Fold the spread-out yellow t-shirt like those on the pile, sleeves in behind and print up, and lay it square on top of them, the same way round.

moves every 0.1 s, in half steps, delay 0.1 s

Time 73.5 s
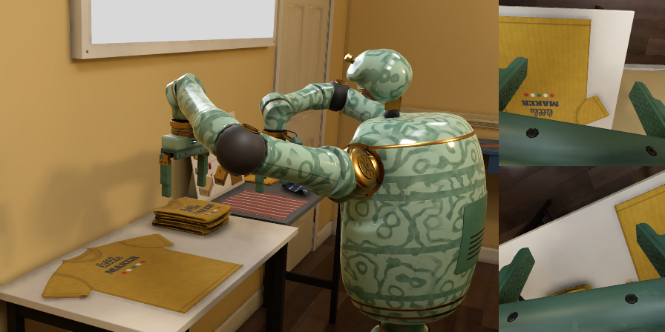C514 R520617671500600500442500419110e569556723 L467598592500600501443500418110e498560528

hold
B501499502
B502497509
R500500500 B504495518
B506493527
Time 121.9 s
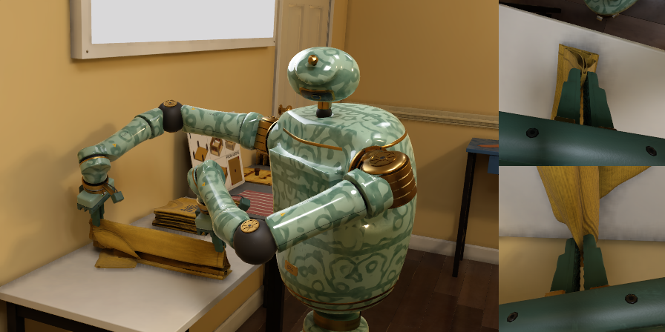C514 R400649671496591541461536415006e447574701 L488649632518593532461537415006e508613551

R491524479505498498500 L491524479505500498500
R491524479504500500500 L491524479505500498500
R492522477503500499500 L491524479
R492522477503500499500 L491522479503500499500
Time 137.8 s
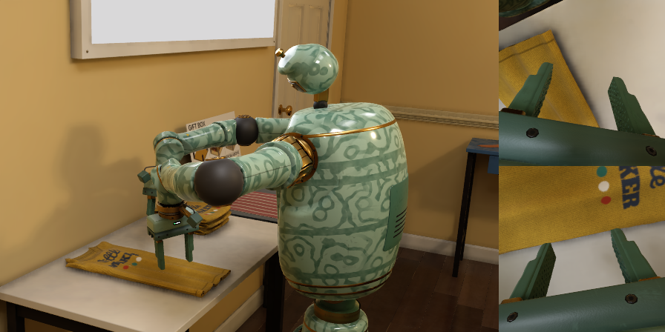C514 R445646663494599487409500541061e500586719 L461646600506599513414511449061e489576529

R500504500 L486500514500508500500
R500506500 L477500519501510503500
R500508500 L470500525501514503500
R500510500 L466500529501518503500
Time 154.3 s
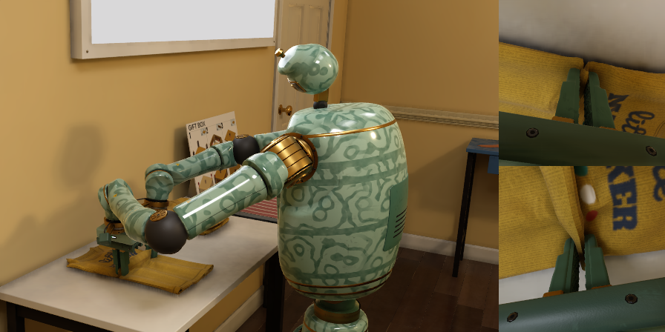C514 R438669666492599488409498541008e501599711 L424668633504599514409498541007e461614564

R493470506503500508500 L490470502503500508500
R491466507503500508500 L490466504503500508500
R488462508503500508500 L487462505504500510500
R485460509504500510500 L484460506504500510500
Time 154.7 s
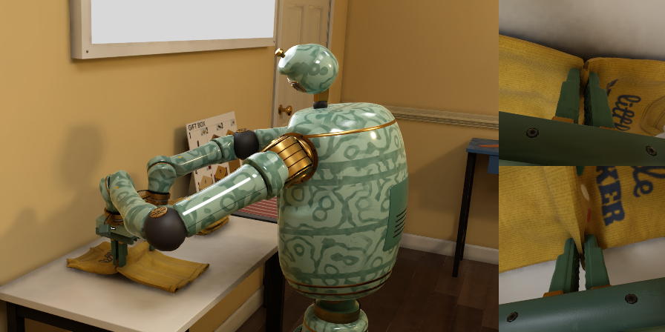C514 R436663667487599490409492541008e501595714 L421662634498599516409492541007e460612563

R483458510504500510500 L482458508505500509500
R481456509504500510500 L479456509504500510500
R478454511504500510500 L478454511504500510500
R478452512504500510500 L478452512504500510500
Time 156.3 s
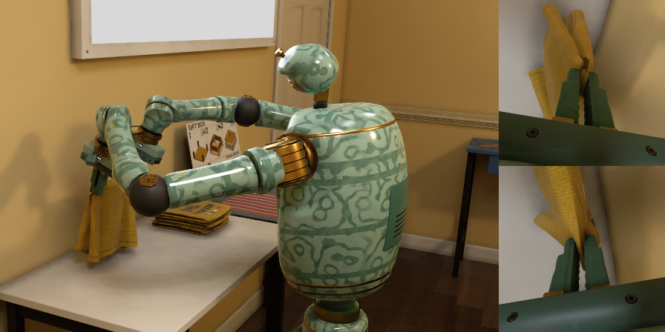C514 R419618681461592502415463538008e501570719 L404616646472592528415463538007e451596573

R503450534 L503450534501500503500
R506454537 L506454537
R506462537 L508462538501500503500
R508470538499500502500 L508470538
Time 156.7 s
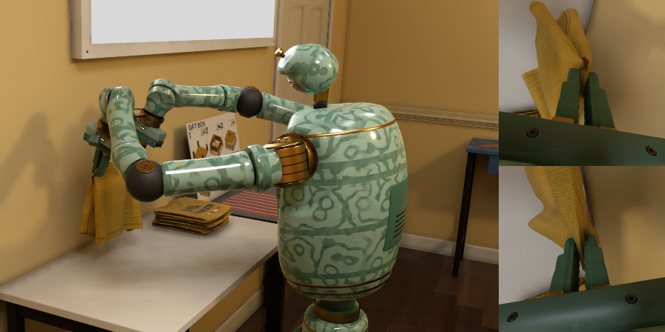C514 R419607688459591503416462538008e503563723 L404605653471591528416461538007e448590580

R511476537 L509476536
R511480537 L509478536
R509484536 L511482535
R510486532 L510486532
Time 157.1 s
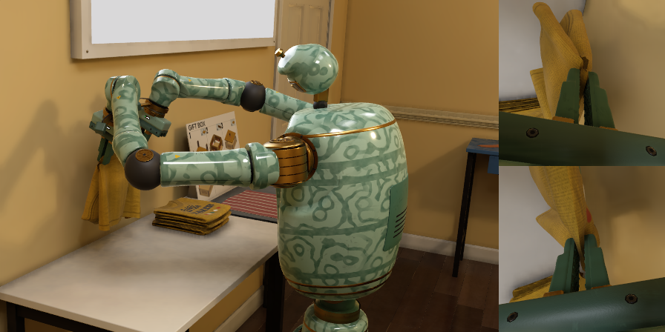C514 R421601696459591502416461538008e506560730 L406600662470591529416461538007e446585587

R511488531 L509490530
R510490528 L510492528
R508494523 L508494523
R508496518 L508494518
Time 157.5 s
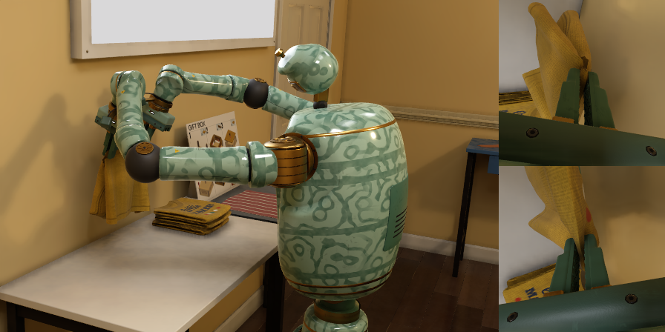C514 R423599703459591502416461538008e508559736 L408598669470591529416461538007e445583593

R506498511 L506496511
R503498508 L504498506
hold
L502500501
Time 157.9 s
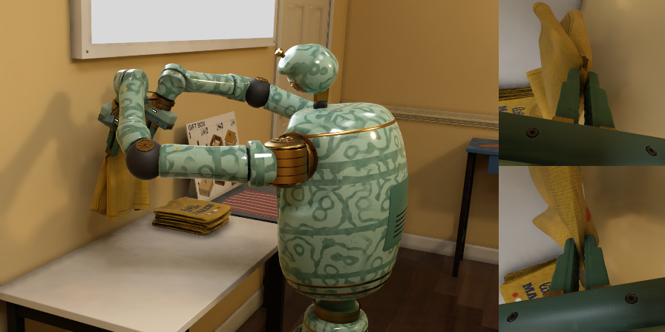C514 R424598706459591502416461538008e509559738 L409597672470591529416461538007e445582596

hold
hold
hold
hold
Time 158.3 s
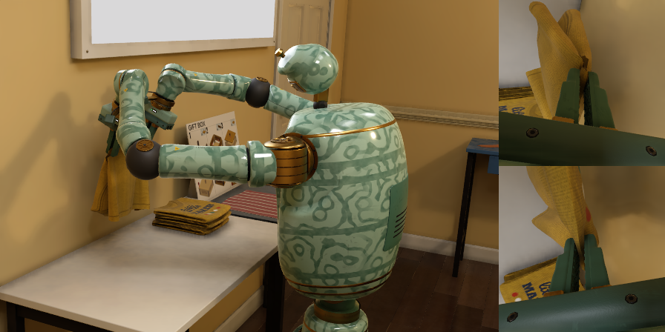C514 R424599706459591502416461538008e509559738 L409597672470591529416461538007e445582596

R503498499
hold
hold
hold
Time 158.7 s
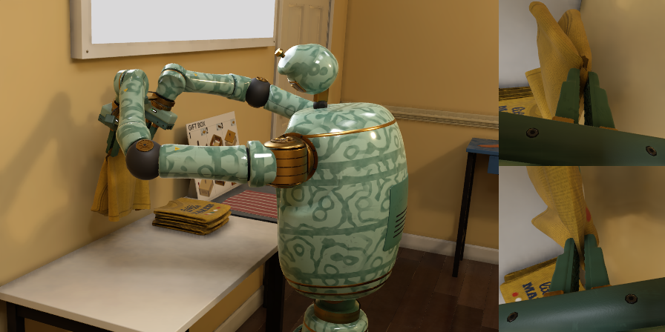C514 R424598706459591502416461538008e509558738 L409597672470591529416461538007e445582596

hold
hold
hold
hold
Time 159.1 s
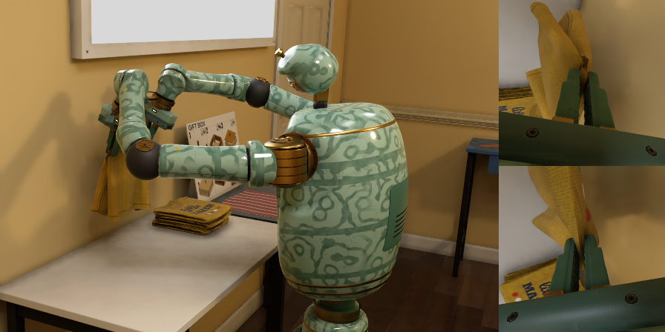C514 R424598706459591502416461538008e509558738 L409597672470591529416461538007e445582596

hold
hold
hold
R503498503 L503498503
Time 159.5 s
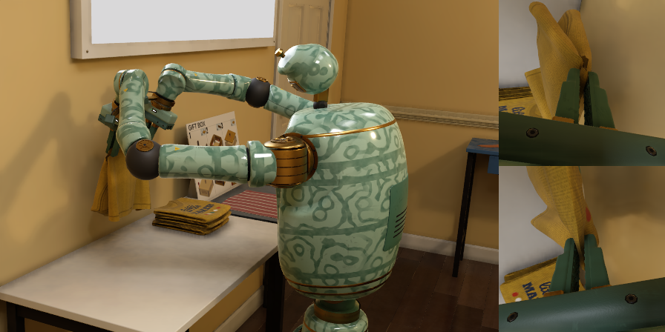C514 R424598706459591502416461538008e509558738 L409597672470591529416461538007e445582596

R506496507502500501500 L503496508
R507496514 L507496514
R511496522 L511496522
R514496530 L514496530
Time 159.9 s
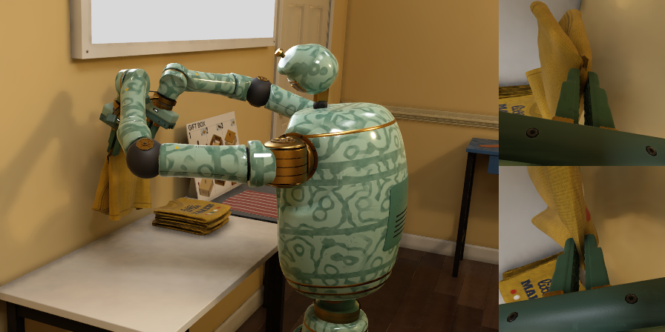C514 R425598708459591503416461538008e510558740 L410597674470591529416461538007e445582597

R515496537 L516496535
R517496542 L517496542e502498538
R518496544 L518496546501498503500e502498542
R520496551 L521496550e504496543
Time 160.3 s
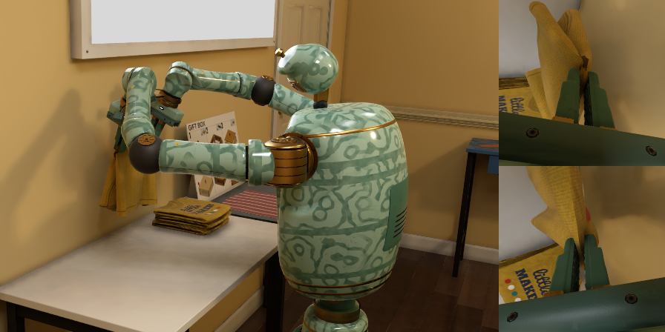C514 R428597717459591503416461538008e514558746 L413596683470591529416461538007e445581604

R522496557 L523496553
R524496557501500503500 L524496557
R524498562 L524496562501500503500
R523498564 L523496564
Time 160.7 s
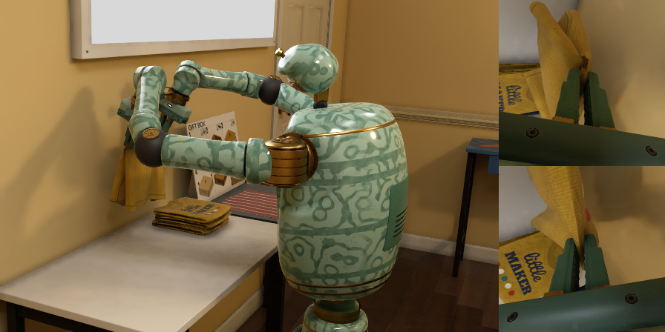C514 R433597729458591503417460537008e520558755 L418596695469591529416460537007e447579614

R525500565502500501500 L523498564501500503500
R525500565 L525500565
R524500568501500503500 L526500567503500503500
R524500568 L524500568
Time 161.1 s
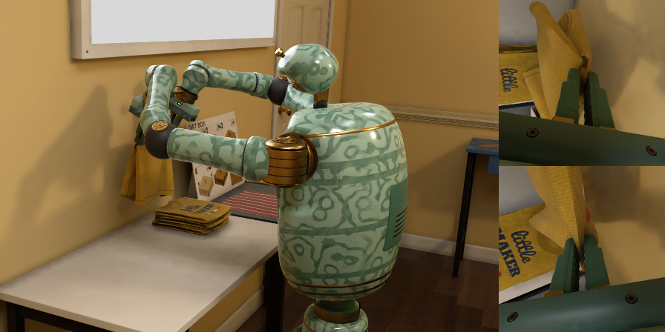C514 R439597744457590504417459537008e528559764 L423596710468590529417459537007e450577627

R523502566501502503500 L523500566503500503500
R520504562501502503500 L520502562503500503500
R517506559503500503500 L516504561502502505500
R510510560502500505500 L510510560502500505500
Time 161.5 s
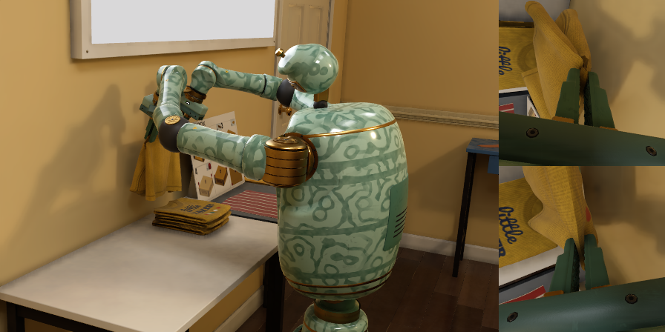C514 R443599758455589504418457537008e536561771 L428597724467589530417457536007e457576640

R503514560504500506500 L504514558503500508500
R498520551504500506500 L498518551505500509500
R493524538502500505500 L490522539504500506500
R489526526502500505500 L487526525502500505500
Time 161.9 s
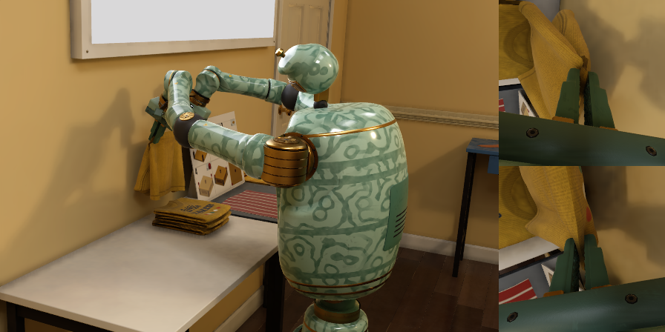C514 R444603771452587506420453536008e541565774 L429601737463587532420453536007e465575651

R487528516 L487528516
R488526508501500503500 L487526510503500503500
R491522505 L489524506
R494516504501500503500 L492518503
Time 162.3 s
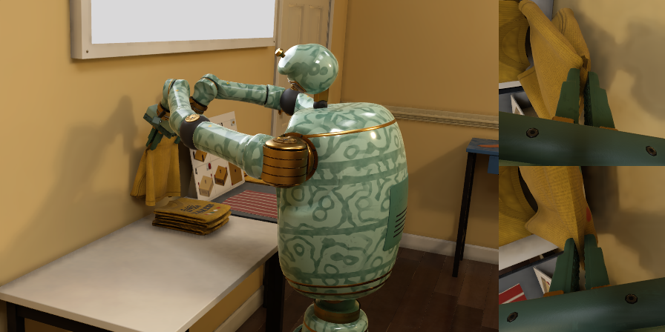C514 R441609774450586507421451536008e540569775 L426607740461586533421450535007e469577655

R496510500 L497510503
R498504499
hold
hold
hold
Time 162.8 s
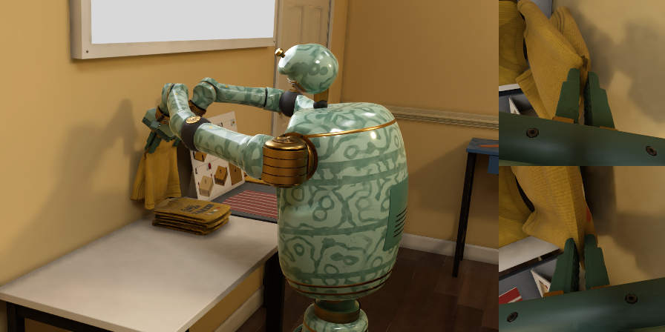C514 R440611775449586507421450536008e540571775 L425609741460586533421450535007e470578656

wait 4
R505504498 L503504497
R508510497 L506510496
R509512495 L510512496
R510510496 L511512494
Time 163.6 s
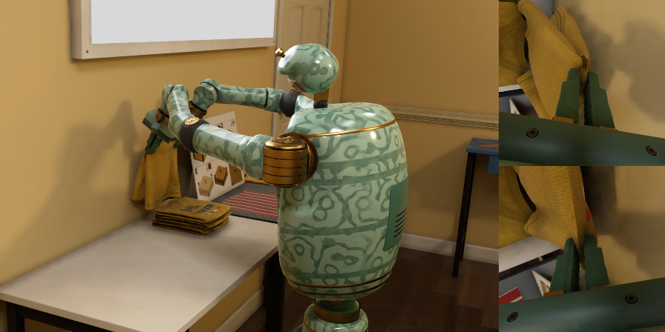C514 R441612774449586507421450535008e540571775 L425611740460586533421450535007e469579655

R513508495 L512510492
R516508494 L516508494
R519506491 L518508492
R522506489499500502500 L521506491
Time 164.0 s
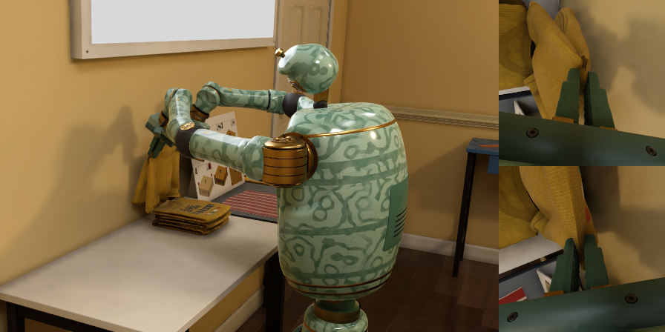C514 R443615773449586507421450536008e543572777 L428613739460586533421450535007e466582652

R524504490 L524504488501500503500
R526504489501500503500 L527504487
R527504487 L527506487
R527506487 L527506487
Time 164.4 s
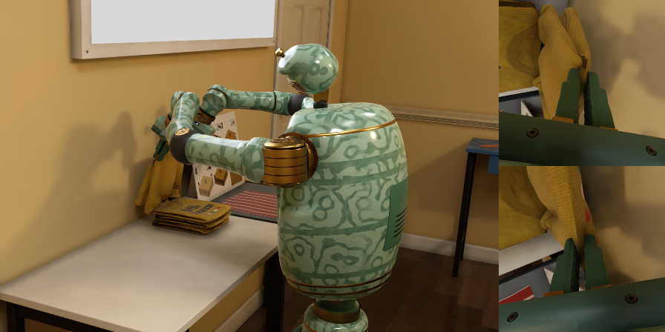C514 R448616771448585507422449536008e548573779 L432614737459585533421449535007e463585649

R527508487 L527508487499500502500
R529510488502500501500 L529510488
R529510488 L529512488502500501500
R529510488499500502500 L529512488
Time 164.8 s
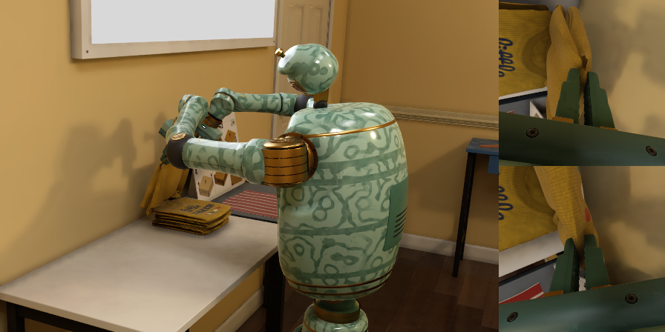C514 R454618768447585508422448535008e553574781 L439617734458585533422448535007e461588646

R530512486 L528514485
R530514486 L530514486499500502500
R527516487502500501500 L529514488
R527516487 L529516488
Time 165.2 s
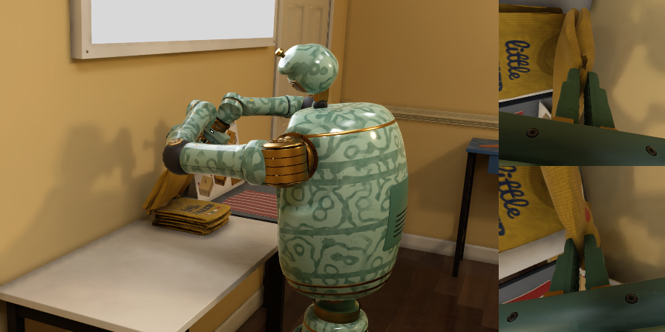C514 R460621766447584508423448535008e558576783 L445620732458584534422447534007e459591643

R527518487501500503500 L527518487502500501500
R527520487 L527520487501500503500
R526522489 L527522487501500503500
R526524489501500503500 L526522489
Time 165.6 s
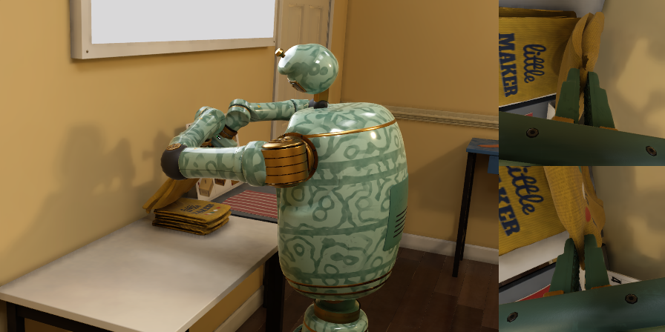C514 R466625763445583509423446535008e563578784 L451624729457583534423446534007e459594641

R524524488 L524524488501500503500
R524522488501500503500 L522524488
R524522488 L522524489
R522522489501500503500 L524524490499500502500
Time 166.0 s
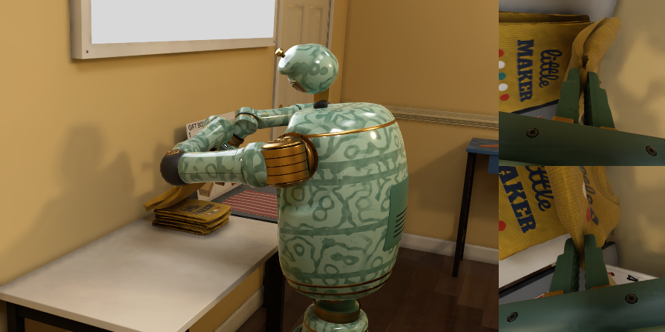C514 R472631760444582510424445534008e568581785 L456629727455582535424444533007e458598639

R521524491 L521522491501500503500
R519524491501500503500 L521524491
R519524491 L519526491501500503500
R518524492501500503500 L519524491
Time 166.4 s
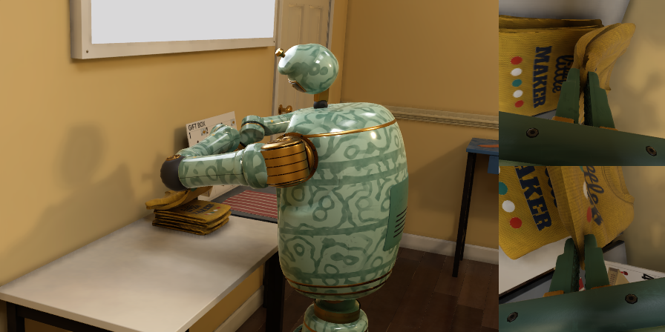C514 R476636759443581510425443534008e571583785 L460634725454581535425443533007e459601639

R518522492 L519522491501500503500
R518520492 L518520492
R519520491499500502500 L516520492
R516520492 L518520492
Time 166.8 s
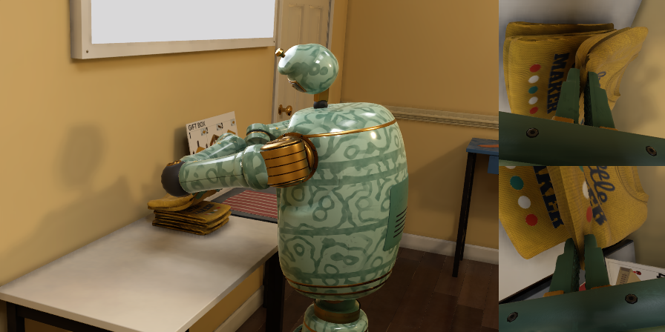C514 R480641757442581511426442534008e574586785 L465640723453580536426442533007e460605638

R516518492501500503500 L518518492501500503500
R516516492 L516516494
R514514493 L516514494
R514514493 L516514494
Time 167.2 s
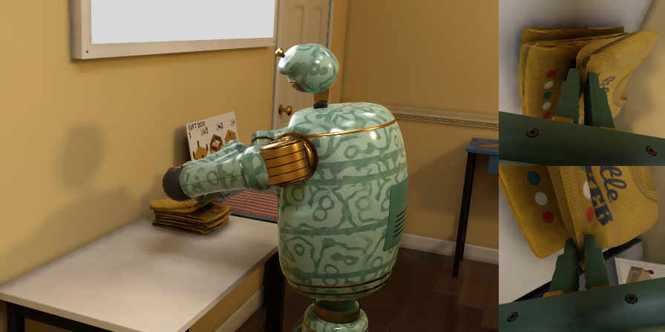C514 R484646755441580511427441533008e577588785 L468644722452580537426440532007e460607638

R511512494 L513514495
R511512494 L511512494
R511510494501500503500 L510508496501500503500
R511508494 L510508498
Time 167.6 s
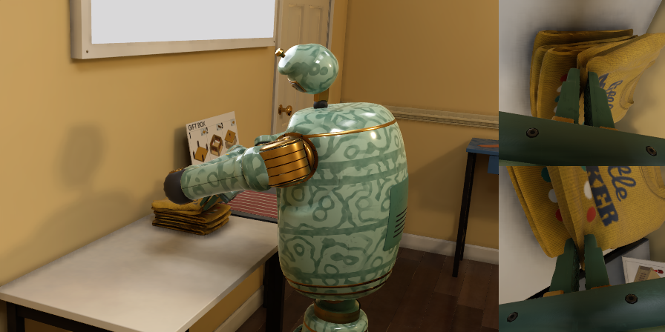C514 R486649754441580511427441533008e578589785 L471648720452580536426441532007e461609638

hold
hold
R500500500 L501498498
hold
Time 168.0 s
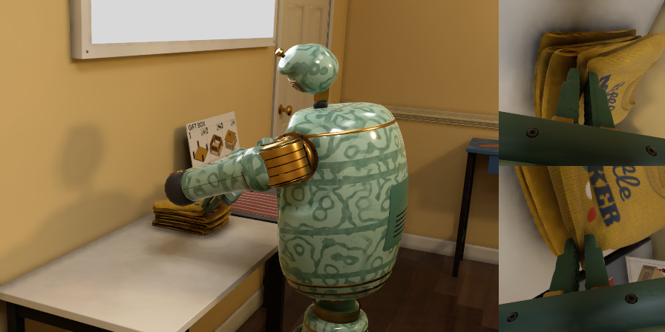C514 R487650753440579512427440533008e579589785 L473649720451579537427440532007e462610638

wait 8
R500496500 L500498500
R498494499 L498496499
R496492500 L496492500501500498500
R495490502499500497500 L495488502
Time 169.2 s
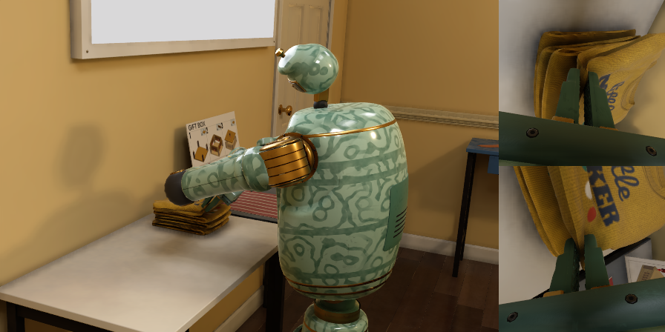C514 R487650753440579511427440533008e579589785 L472648720451579537427440532007e462610638

R492486503 L492486503501500498500
R490480504496500498500 L491482505501500498500
R490478504496502498500 L489478506500498496500
R488478504496502498500 L487476505500498494500
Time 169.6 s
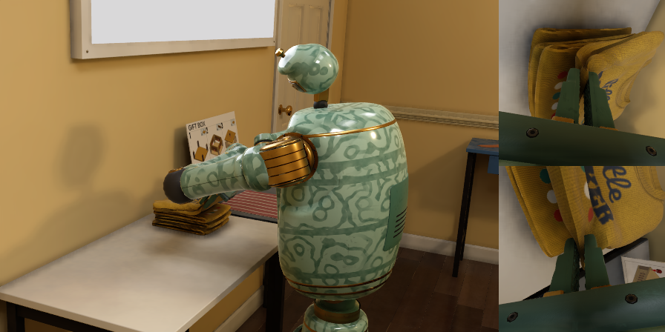C514 R485647754441580510426442534008e578588785 L471646721452580537426441532007e461608637

R485474505494502498500 L486474507502496494500
R482472506493504497500 L484472506502496494500
R482470506493504497500 L484470508503496493500
R482468508491506496500 L481470509504494491500
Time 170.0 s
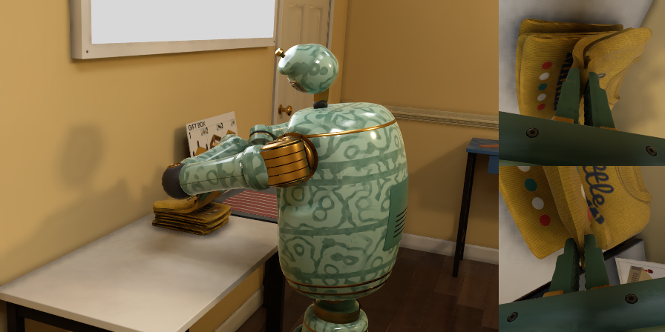C514 R482642755443582508426444538008e576586785 L467640722455582537422444529007e460605638

R477466508491506496500 L478466511506494490500
R477466508489506495500 L478464511506494490500
R477464508486510496500 L476464512505490487500
R475464507484512496500 L478464512506488485500
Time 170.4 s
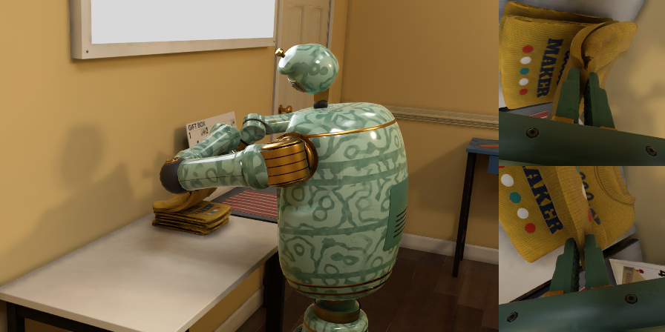C514 R477635757446584504426450546008e572583785 L463633725460584538417450524007e459602638

R473464508483512495500 L477464514509488484500
R473464508481514494500 L477464514510486482500
R473464508479516493500 L477464514510484480500
R473464508479516493500 L477462514510484480500
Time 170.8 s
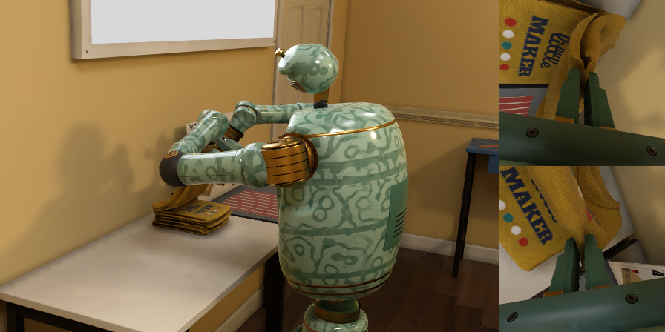C514 R472628759449586499429459557008e567581785 L458626728466586539410458515007e458598639

R473462508480518492500 L477462514510482480500
R474464505480518492500 L477464514508482480500
R474464505482518492500 L477464514508482480500
R475466507482518492500e469482491 L479464513508482482500
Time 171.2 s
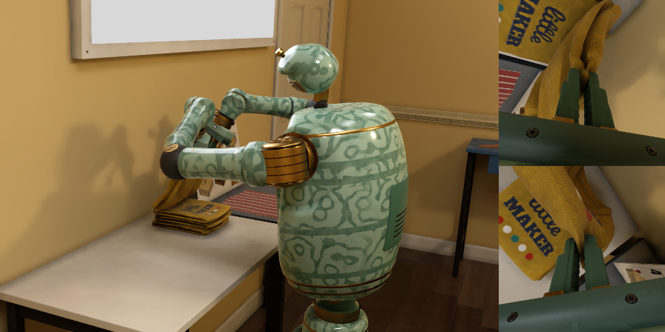C514 R466620761453588491436473572008e560578783 L453618731475588541404473500007e458593641

R476466505482518492500e472480490 L479466513508482482500
R478468506482518492500 L479468513508480482500
R479468504482518492500 L480468511508480482500
R481472505482518490500 L483470510506482481500
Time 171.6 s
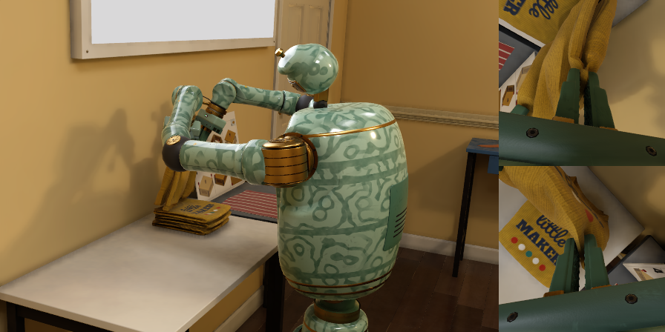C514 R460612762457589484445488583008e553575781 L447611734483589542402488485007e460588644

R482474506484518491500 L483472510505482483500
R483476504486518492500 L487476510504484484500
R487478501488516493500 L490478509505486487500
R488480502490512494500 L489480506505486489500
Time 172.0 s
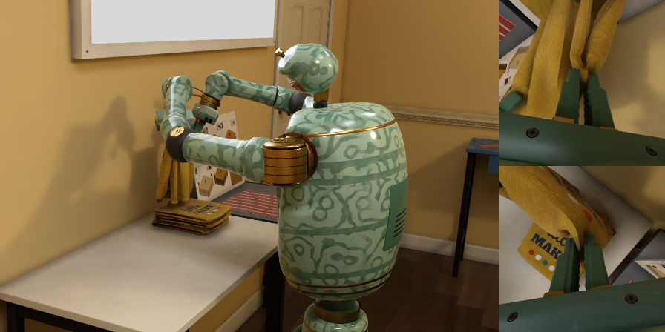C514 R456607764460589478457503590008e547572778 L444605737490589544404503471007e462583647

R488484502491510496500 L491482505502488490500
R491488501493510497500 L494486504501492492500
R496490500495506496500 L497492503502494494500
R497492501497504497500 L497494501502496496500
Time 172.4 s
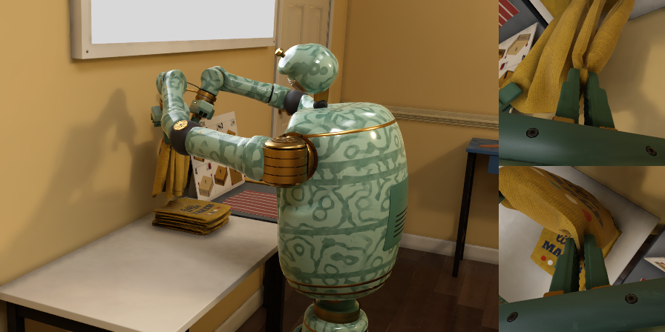C514 R453603764462589474467513594008e543570777 L441601739494589545408513462007e463579649

hold
hold
hold
L501498498
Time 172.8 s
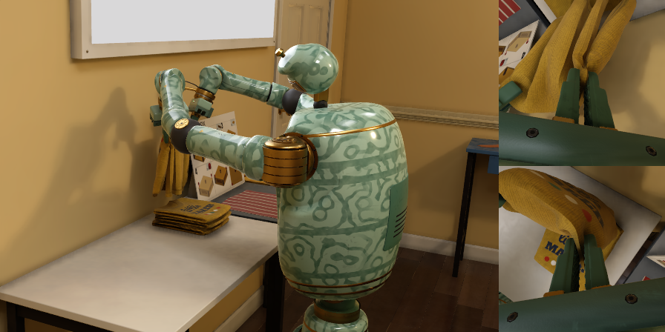C514 R452602764463589474469515594008e542570776 L441600739495589545409514461007e464578650

hold
hold
hold
hold
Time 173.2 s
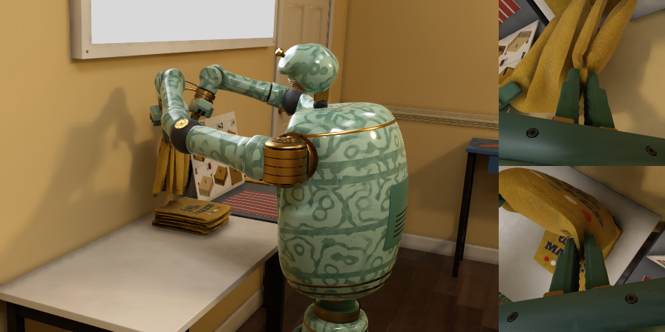C514 R452602764463589474469515594008e542570776 L441600739495589545409514461007e464579649

hold
hold
hold
hold
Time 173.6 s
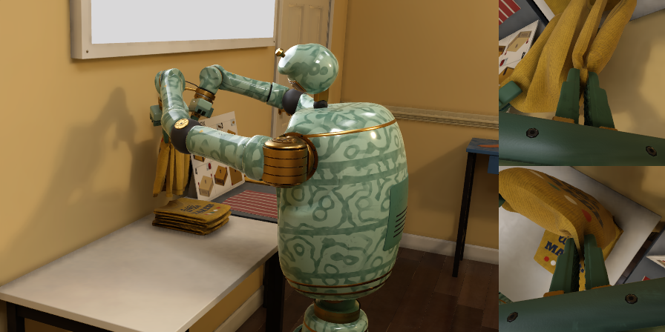C514 R452602764463589474469515594008e542570776 L441600739495589545409514461007e464579649

hold
hold
hold
hold
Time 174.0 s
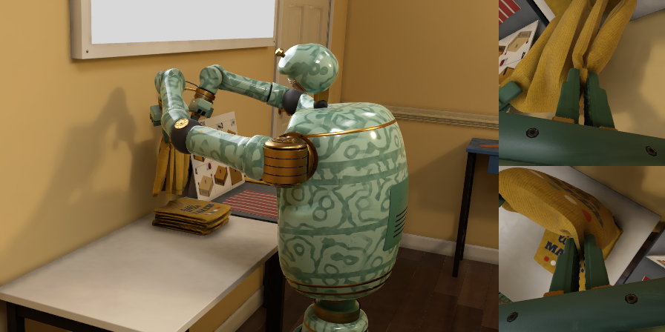C514 R452602764463589474469515594008e542570776 L441600739495589545409514461007e464579649

hold
hold
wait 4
R496500500500500504500 L495500502501500503500
R490502504503500508500 L487502505503500508500
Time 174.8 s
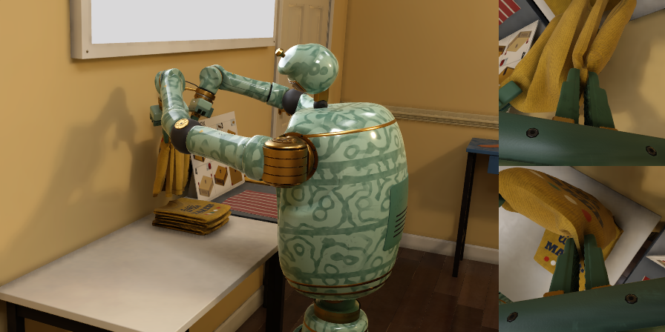C514 R452602764463589474469515594008e542570776 L441600739495589545409514461007e464579649

R486504507504500510500 L486502507504500510500
R484502506504500510500 L485504505504500510500
R485504505504500510500 L485506505506500511500
R485506505504500512500 L484506506506500511500
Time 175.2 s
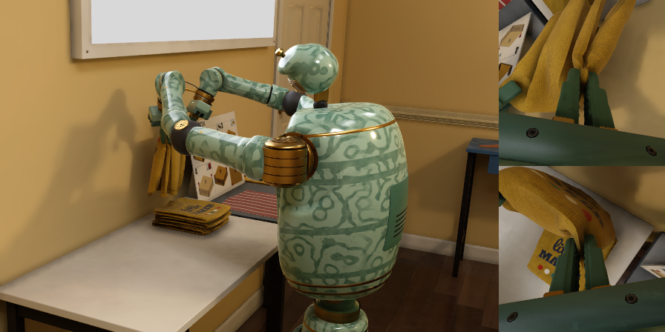C514 R449603766457587476468510594008e543571776 L438601740489587547408509461007e463580649

R484508506505502513500 L486508507506500511500
R486510507505502513500 L489508506505498513500
R489510506505500513500 L488510504505498513500
R490510504506500516500 L488512504507500514500
